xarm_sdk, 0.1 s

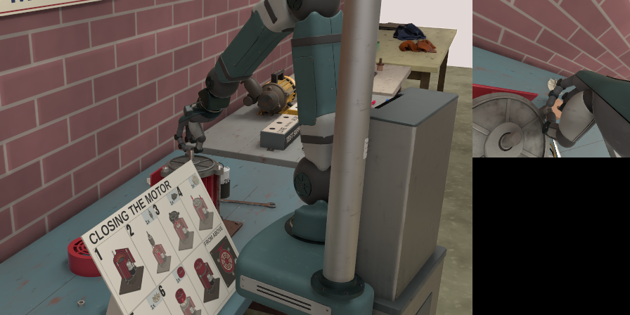R 497 -145 188, 1 3 -100, 92 -39 0, 1, tips 13 35 107, 23 57 109, 6 44 69. Base. Camera -417 1032 720, 52 -79 -34, -83 -56 2
arm.set_servo_cartesian([497.3, -145.3, 188.3, 179.9, -1.9, 67.0])
arm.set_gripper_position(5)
arm.move_thumb(13.4, 35.1, 106.9)
arm.move_index(22.7, 57.0, 109.0)
arm.move_middle(6.2, 44.3, 69.1)
base.move(0.0, 0.0, 0.0)

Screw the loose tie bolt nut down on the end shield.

arm.set_servo_cartesian([496.9, -145.0, 187.6, 180.0, -1.9, 67.0])
arm.set_gripper_position(0)
arm.move_thumb(19.4, 40.0, 103.9)
arm.move_index(19.4, 51.6, 105.9)
arm.move_middle(6.2, 44.3, 68.3)
base.move(-0.1, 0.0, 0.0)
